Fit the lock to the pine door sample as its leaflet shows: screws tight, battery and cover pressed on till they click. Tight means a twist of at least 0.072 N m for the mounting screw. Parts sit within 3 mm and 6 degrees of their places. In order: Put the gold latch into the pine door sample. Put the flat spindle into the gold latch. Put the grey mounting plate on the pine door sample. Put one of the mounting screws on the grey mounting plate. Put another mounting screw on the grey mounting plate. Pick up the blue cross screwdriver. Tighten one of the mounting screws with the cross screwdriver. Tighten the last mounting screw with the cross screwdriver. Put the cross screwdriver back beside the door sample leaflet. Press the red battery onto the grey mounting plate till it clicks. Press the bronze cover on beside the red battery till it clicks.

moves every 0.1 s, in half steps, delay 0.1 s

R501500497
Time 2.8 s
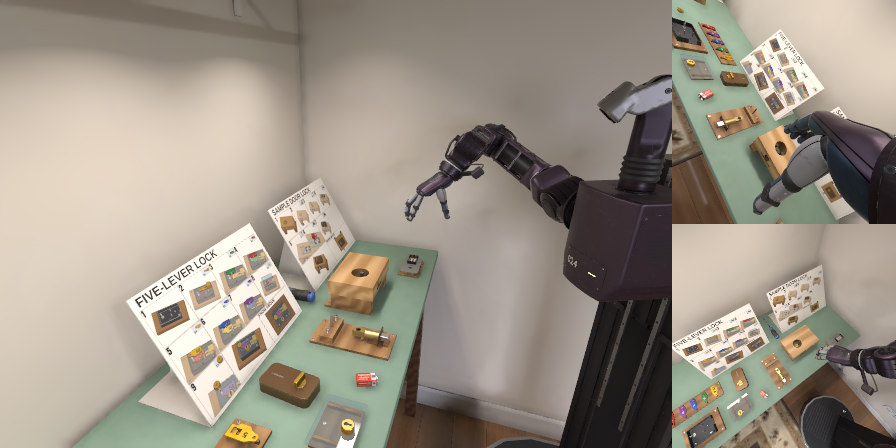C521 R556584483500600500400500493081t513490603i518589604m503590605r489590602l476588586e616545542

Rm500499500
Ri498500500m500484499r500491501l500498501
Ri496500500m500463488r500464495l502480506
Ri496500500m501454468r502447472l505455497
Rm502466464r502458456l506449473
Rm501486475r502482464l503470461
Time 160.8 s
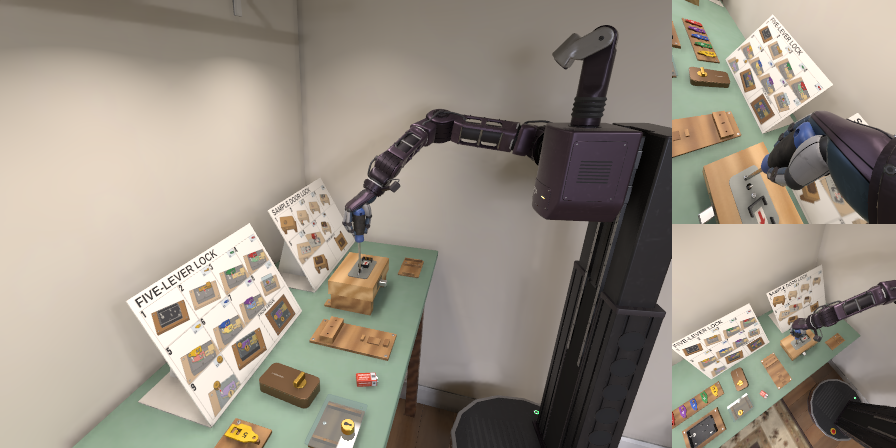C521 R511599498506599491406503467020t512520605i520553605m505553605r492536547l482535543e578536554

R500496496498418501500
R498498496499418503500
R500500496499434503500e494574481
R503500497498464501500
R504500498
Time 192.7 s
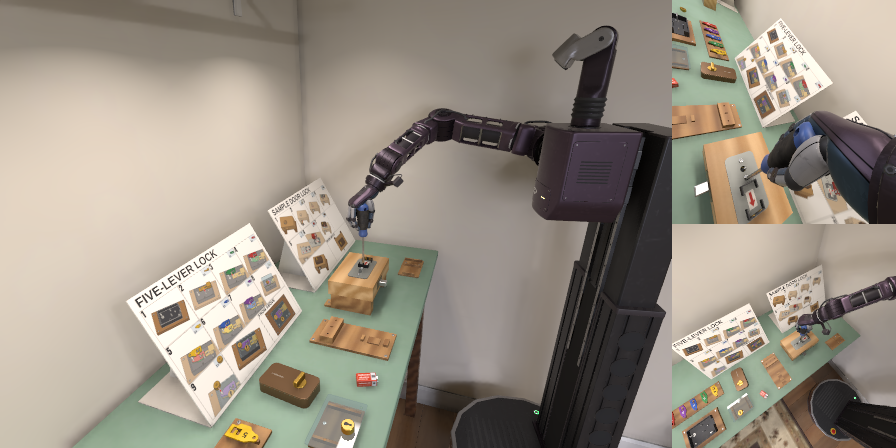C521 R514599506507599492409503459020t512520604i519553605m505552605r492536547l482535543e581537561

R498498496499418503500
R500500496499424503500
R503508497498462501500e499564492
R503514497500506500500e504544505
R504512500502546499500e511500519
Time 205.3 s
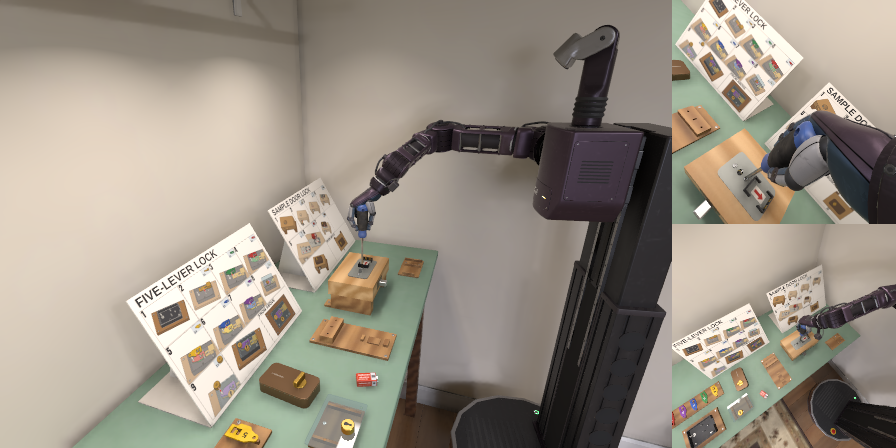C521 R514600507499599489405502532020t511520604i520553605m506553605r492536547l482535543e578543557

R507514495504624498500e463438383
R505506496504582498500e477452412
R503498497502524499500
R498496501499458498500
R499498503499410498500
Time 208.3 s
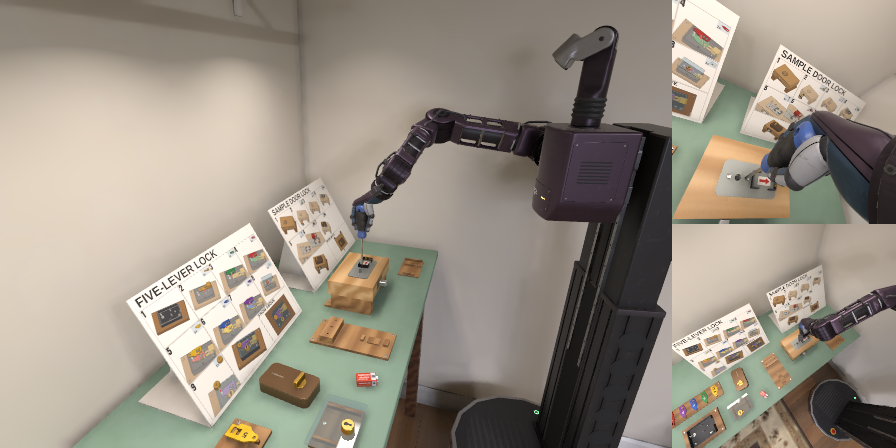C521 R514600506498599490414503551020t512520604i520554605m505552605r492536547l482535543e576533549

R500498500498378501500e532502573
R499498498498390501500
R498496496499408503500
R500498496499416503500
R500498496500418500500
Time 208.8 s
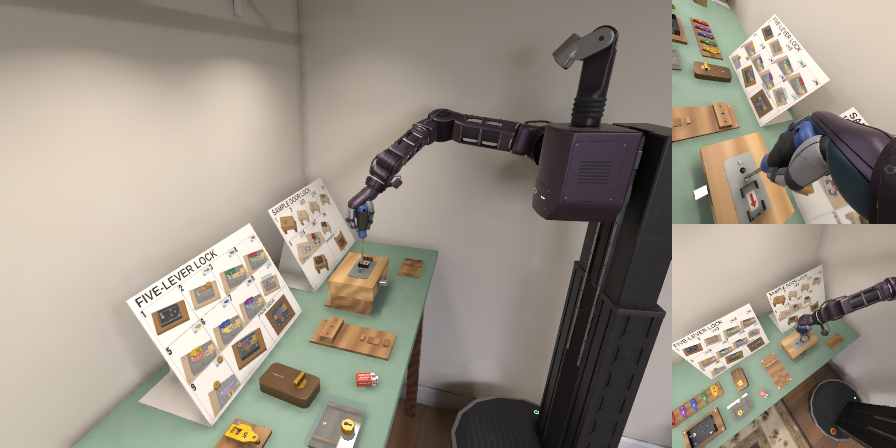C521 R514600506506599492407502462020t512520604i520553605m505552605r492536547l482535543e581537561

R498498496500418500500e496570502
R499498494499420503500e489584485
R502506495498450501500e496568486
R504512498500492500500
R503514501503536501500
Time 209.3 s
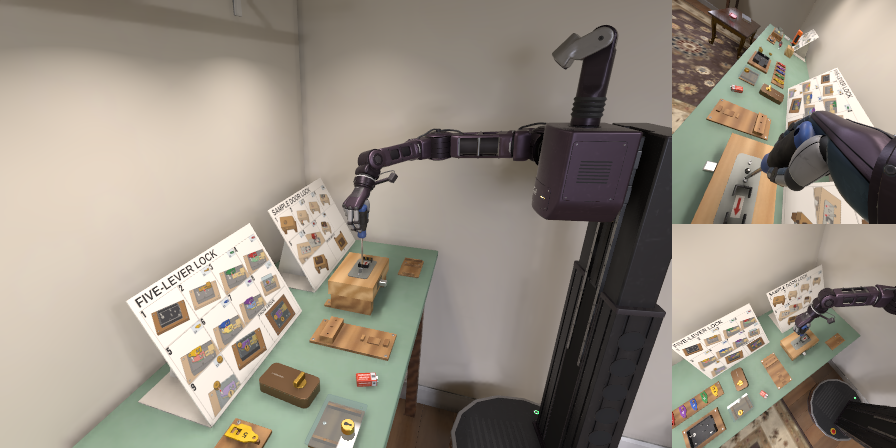C521 R513600506509599494436502423020t512520604i520553605m505552605r492536547l482535543e580552560

R503514503503568501500
R503514503502586499500
R505514502502592499500
R504514500502594499500
R506514499502600499500
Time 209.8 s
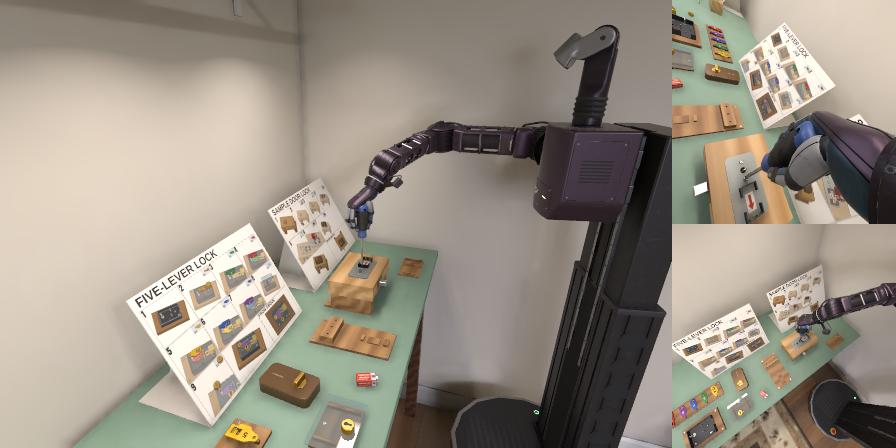C521 R514600506503599490401502485020t512521604i520554605m505552605r492536547l482535543e581545563

R506514499501612497500
R507514495501620497500
R507514495502626499500
R507510495502604499500e468418390
R503502497502546499500t502517495i498491498e486434436
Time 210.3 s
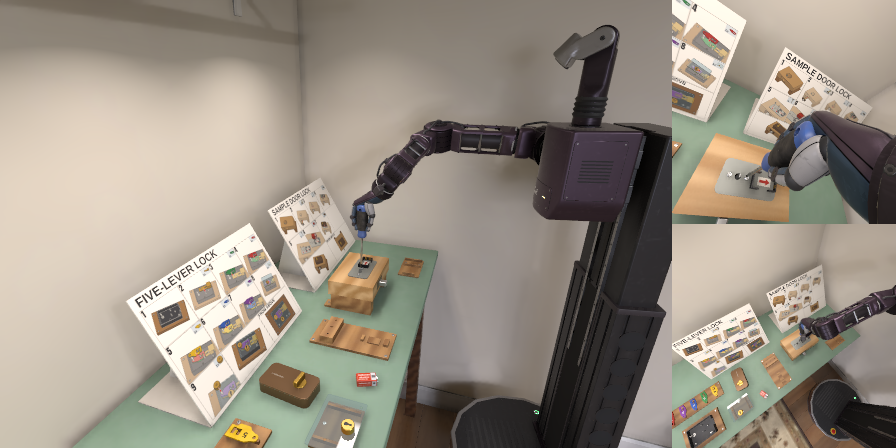C521 R515600506493599491434502575020t512521604i520554605m505553605r492536547l482535543e574537544

R499496498502484499500
R497496503499426498500
R497498503500390500500e530488581
R500498500498378501500
R500498496498380501500
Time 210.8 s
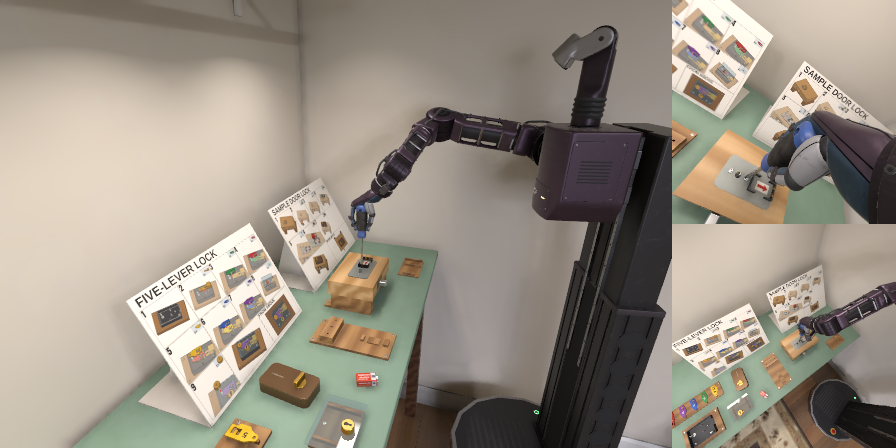C521 R514600507501599490403503523020t512521604i519554605m505553605r492536547l482535543e578533555

R498496496498396501500
R498498496499412503500
R498498494499418503500
R498498494498418501500
R499496494498418501500
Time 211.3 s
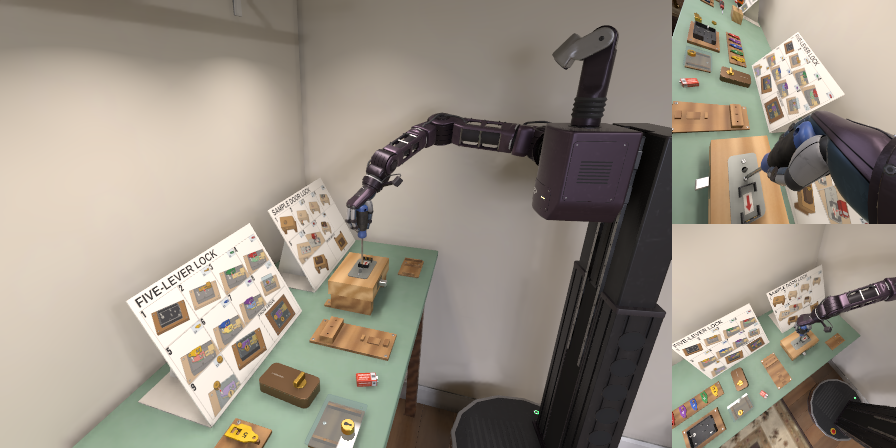C521 R513600506508599493417503445020t512521604i519554605m505553605r492536547l482535543e581541561

R502498495499426503500
R503500497499454503500e494556485
R503500497
hold
hold
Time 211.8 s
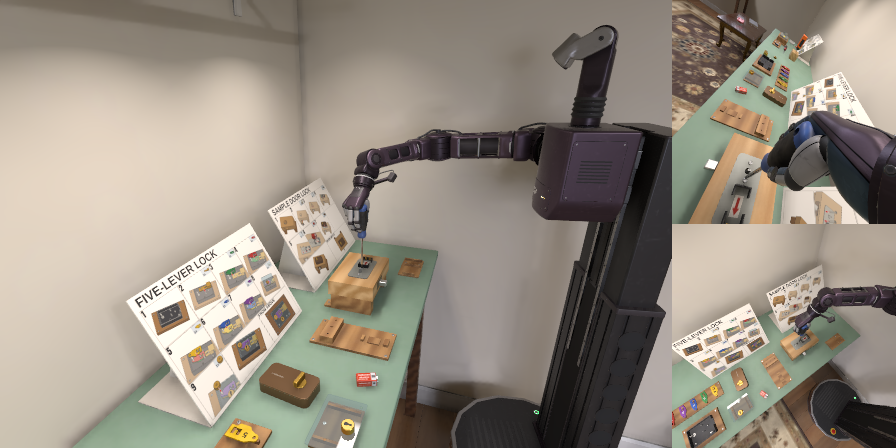C521 R513600506509599495441501419020t512521604i519554605m505553605r492536547l482535543e580552559

hold
hold
R502506499502510499500
R503514501504526498500t500517495
R503514501504552498500
R503514503504574498500
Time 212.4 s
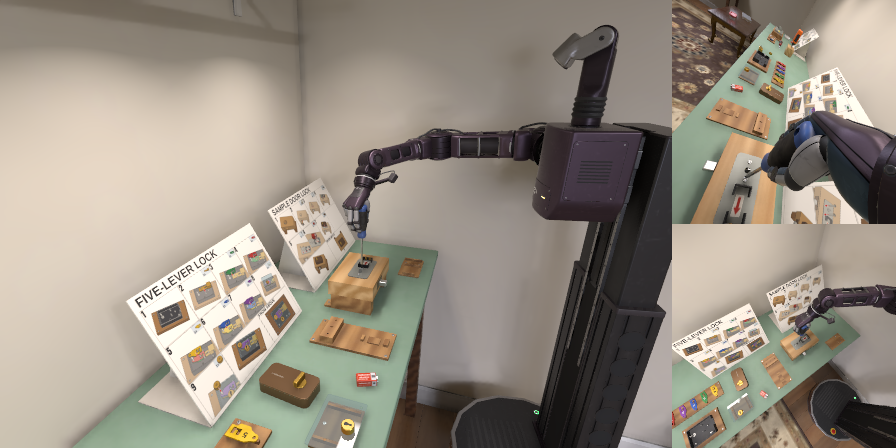C521 R513600506509599495431502428020t512521604i519554605m505553605r492536547l482535543e581549561

R506514504501588497500
R505514502501592497500
R505514502501596497500
R506514499501604497500
R508514499501616497500e472496445
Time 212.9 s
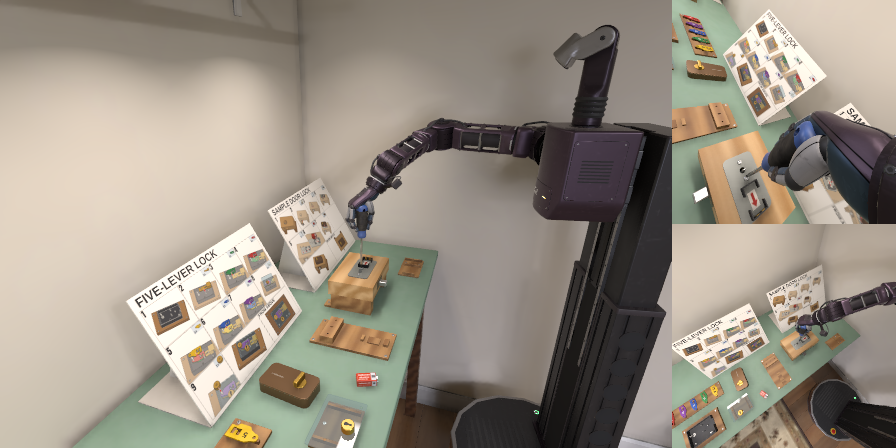C521 R514600507503599489400503499020t512522604i519555605m505553605r492536547l482535543e580543560

R509516496503622497500e461470410
R508516494503624497500e463444385
R507508495503588497500e476456408
R503500497501532497500e493478464
R498498501501464497500
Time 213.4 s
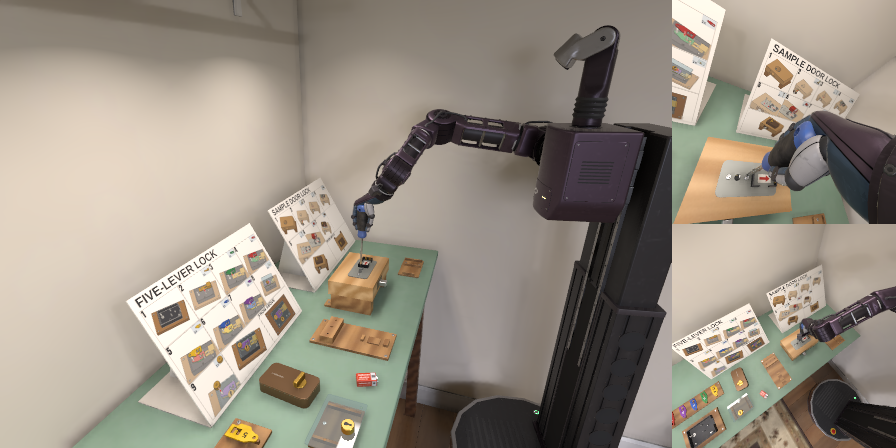C521 R515600506494599492438502578020t511522604i519555605m505554605r492536547l482535543e574533541

R499498503499412498500
R499498503499384498500e532492584
R500498500499376498500
R498498496498384501500
R498498494498402501500
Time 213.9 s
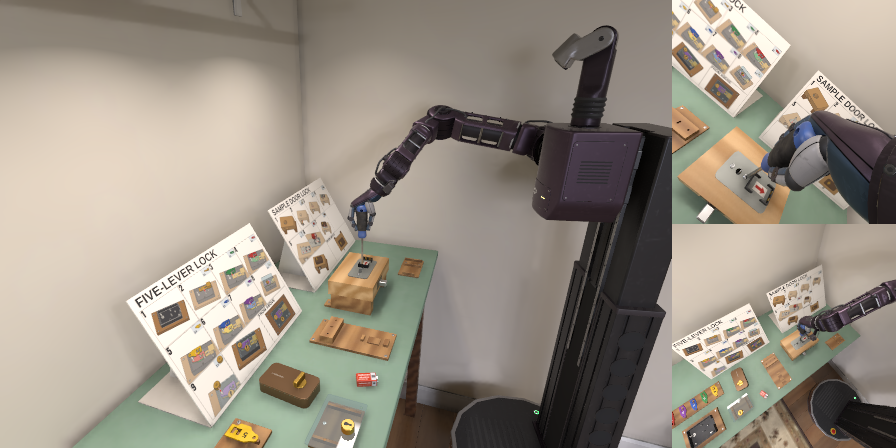C521 R514600507504600491400504506020t511521604i519554605m505553605r492536547l482535543e580534558

R498498496498414501500
R500498496498418501500
R499498494498418501500
R499498494498418501500
R500504496499440503500
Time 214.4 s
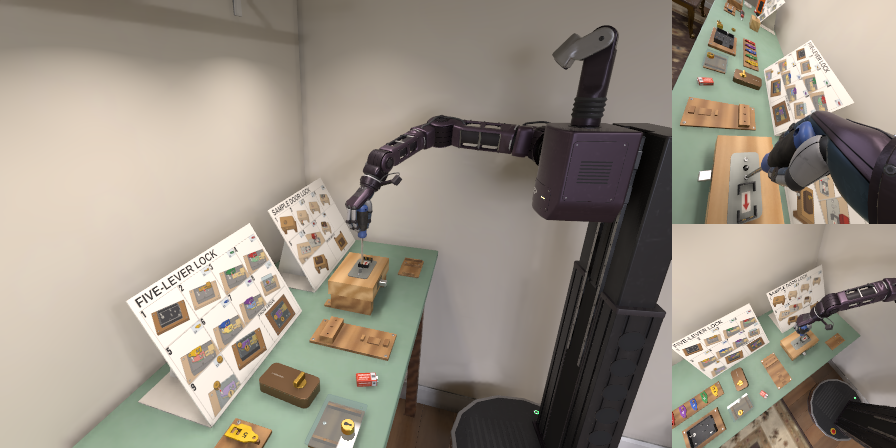C521 R514600506509599495424504435020t511521604i519554605m505553605r492536547l482535543e580545560

R501512497501482502500e504556498
R504512498502528499500
R503510503502564499500
R503510503500582500500
R505510502500590500500e502454506
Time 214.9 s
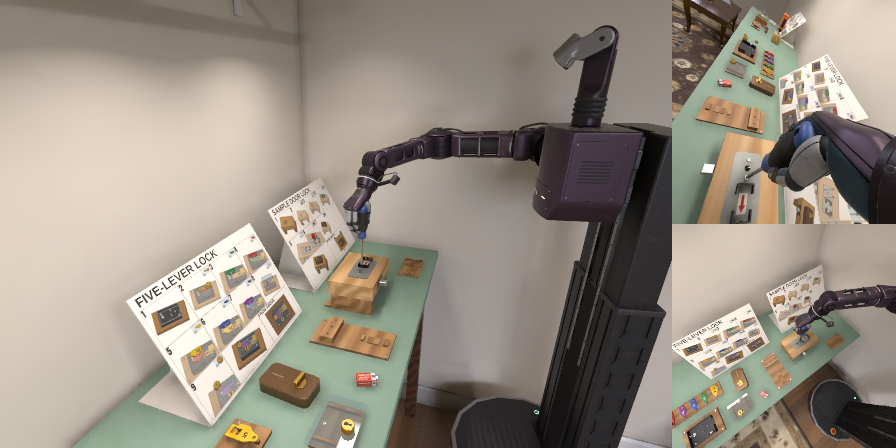C521 R513601506508599494417503444020t511521604i519554605m505553605r492536547l482535543e581548563

R504510500502592499500e497464493
R506510499502594499500e489482479
R506510499502606499500e478496459
R507510497502620499500e467478429
R508510494502624499500e462448397
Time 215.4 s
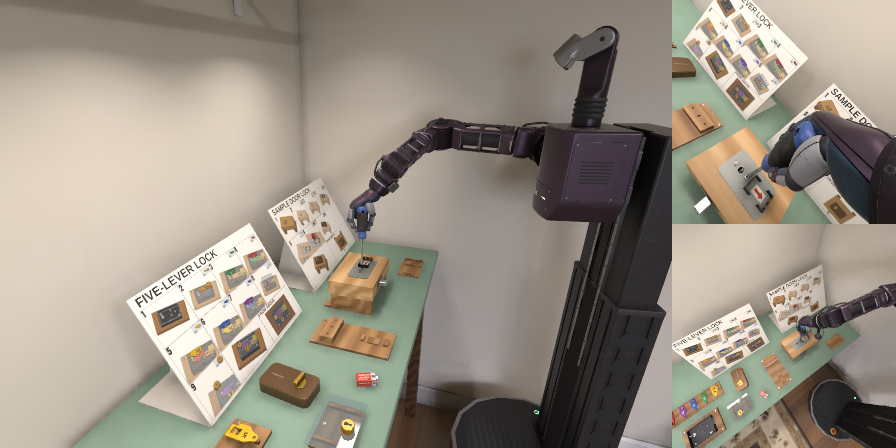C521 R514601507500599489404503528020t511521604i519554605m505553605r492536547l482535543e577541554

R507508495502614499500e468450392
R503500497e485470435
R501494497502504499500
R499494503500442500500
R499494503497400499500
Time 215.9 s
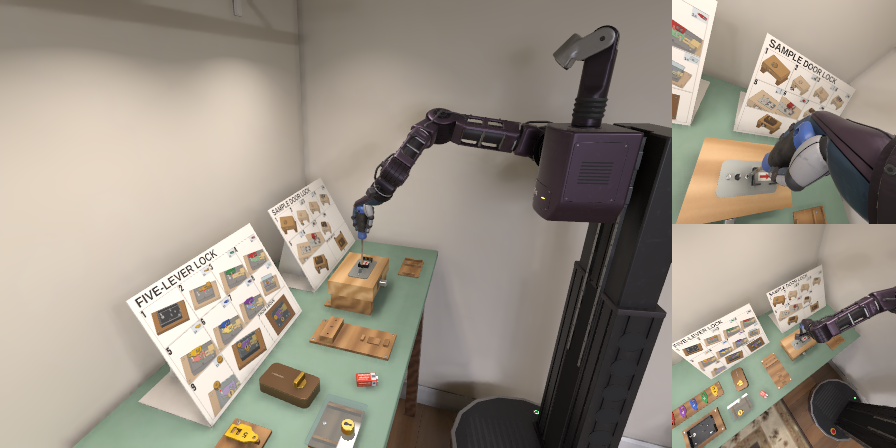C521 R514601506496600492431503573020t511521604i519555605m505553605r492536547l482535543e575533544

R500494500497378499500e532496584
R498496496498376501500
R498496496498390501500
R498498496498408501500
R498498496498418501500
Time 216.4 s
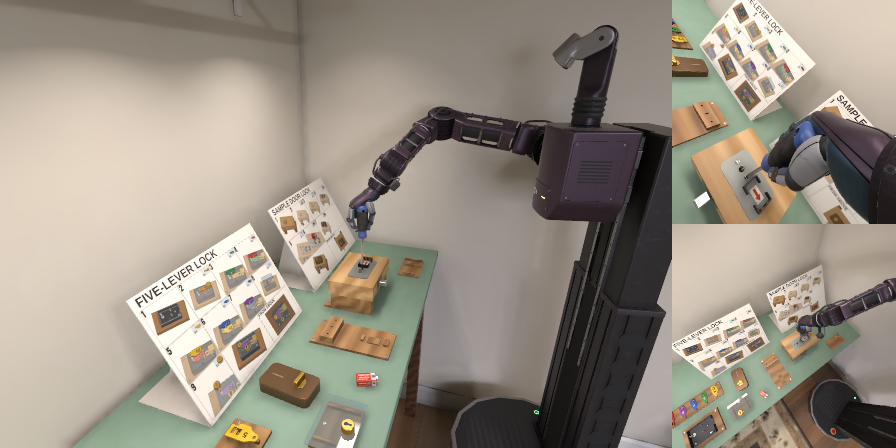C521 R514600506506599492402504482020t511521604i519554605m505553605r492536547l482535543e581535560

R498498494498418501500
R498498494498418501500e496572500
R499498494499420503500e491582484
R503500497499446503500
R504500498501476502500
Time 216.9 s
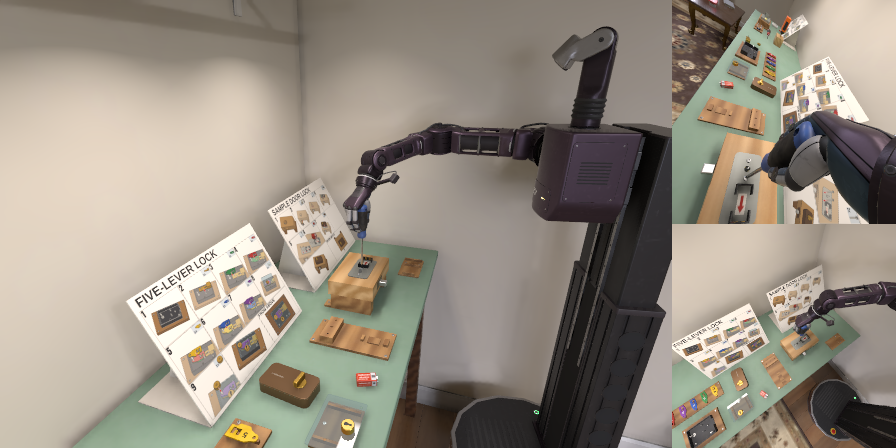C521 R513600506510599496437503422020t511521604i519554605m505553605r492536547l482535543e580551559

hold
R503498497500500500500
hold
R499506498502504499500
R500512500502508499500
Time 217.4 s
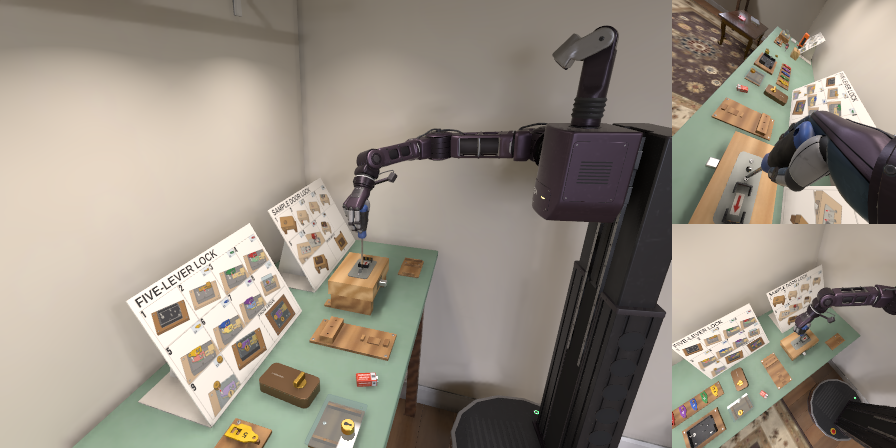C521 R514600506510599496441503419020t511521604i519554605m505553605r492536547l482535543e579551558

R502510499502518499500
R504508500500528500500
R503510501500542500500
R503510501501554497500
R504508498501558497500
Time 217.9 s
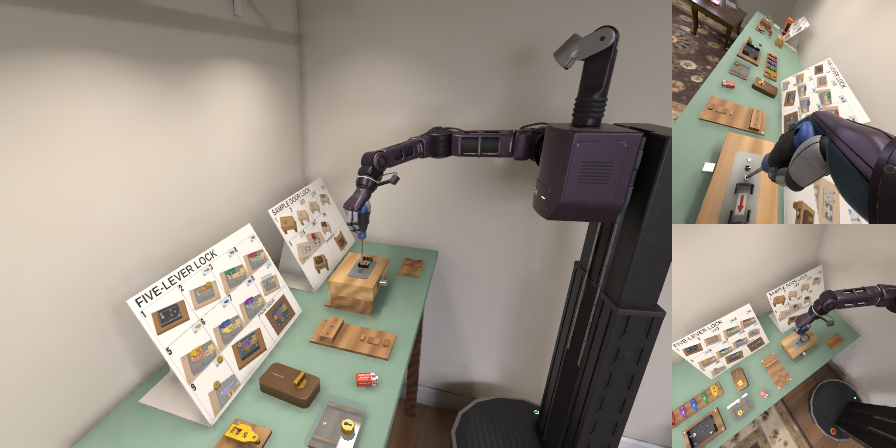C521 R513601506509599494423503437020t511521604i519554605m505553605r492536547l482535543e581548562

R504508498502560499500t501516496i500490497m500493498
R504510500500562500500
R504510500500562500500
R506508499499562498500
R506510498501560497500
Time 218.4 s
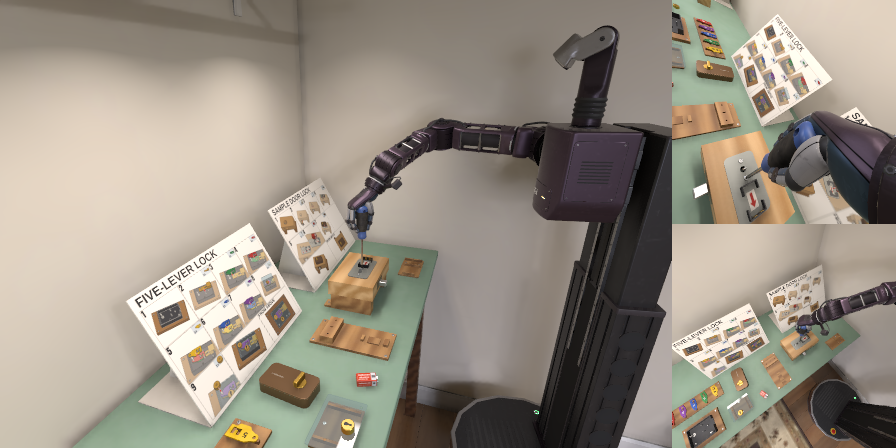C521 R514601507504599490401503485020t511521604i521554605m505553605r492536547l482535543e581542561

R505510496501560497500
R506508498499562498500e485496471
R507510497499562498500t503516496i498491497e482494464
R505510496501560497500e481484456
R505508496501546497500e485476461
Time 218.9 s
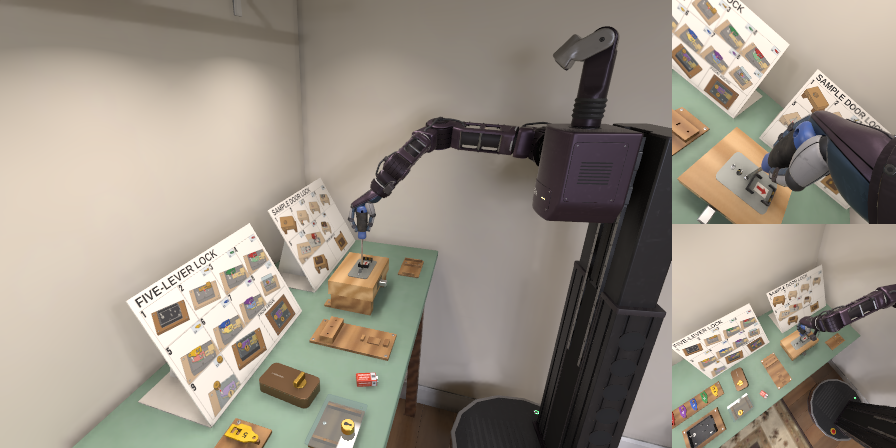C521 R514601507499599489408503538020t510521604i521554605m505553605r492536547l482535543e577540553

R501500497500490500500e505506511
hold
R501500502
hold
hold
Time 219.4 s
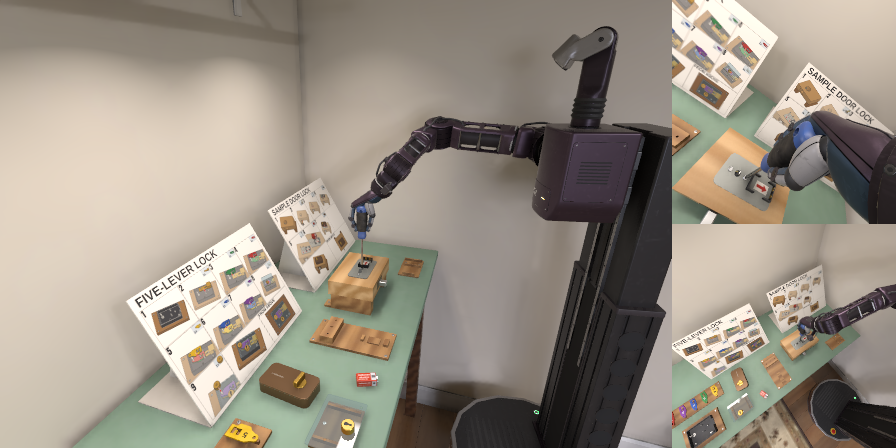C521 R514601507499599489408503539020t512521604i521554605m505553605r492536547l482535543e577541555

R502500495500508500500
R503500497498516501500e494492487
R503500497498520501500e494478481
R503500497500520500500e495470478
R503500497500520500500t504516496m499492497e494474476
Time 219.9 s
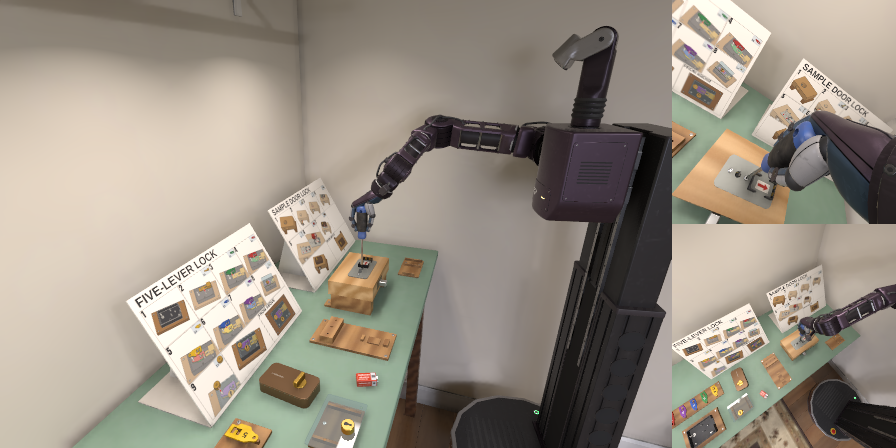C521 R514601507497599489413503549020t510521604i521554605m505553605r492536547l482535543e576537551

R501498497500500500500e502502504
Re503512512
hold
hold
hold
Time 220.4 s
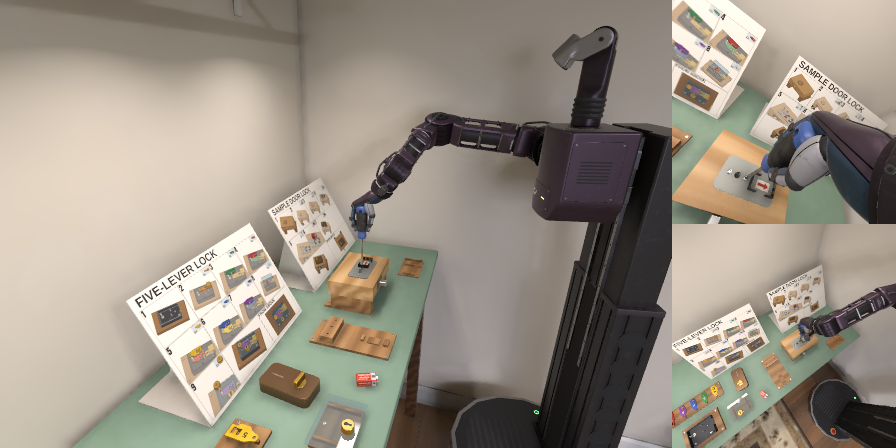C521 R514601507497599490413503550020t511521604i521554605m504552605r492536547l482535543e576537551

R501498497500494500500
R501494497500488500500
R501476497498490501500
R503456501498492501500
R503446518502486499500
